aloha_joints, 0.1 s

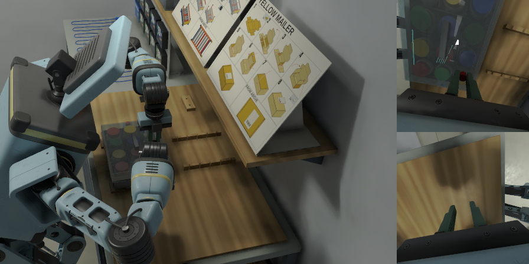R joints 141 64 -100 137 -76 90 -18, 349 -254 130, 0 0 -100, -100 0 0, 32. L joints 131 18 -88 108 103 -93 0, 413 20 150, 1 1 -100, 100 0 1, 16. Torso joints 388. Base. Camera 109 -1213 1208, 28 73 -62, 95 -30 8
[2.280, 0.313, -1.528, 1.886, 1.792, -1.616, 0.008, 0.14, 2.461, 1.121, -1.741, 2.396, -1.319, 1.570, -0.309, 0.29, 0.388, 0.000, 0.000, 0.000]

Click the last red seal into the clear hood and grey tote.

[2.299, 0.177, -1.518, 1.856, 1.817, -1.598, 0.114, 0.00, 2.465, 1.122, -1.738, 2.396, -1.315, 1.572, -0.310, 0.29, 0.387, 0.000, 0.000, 0.000]
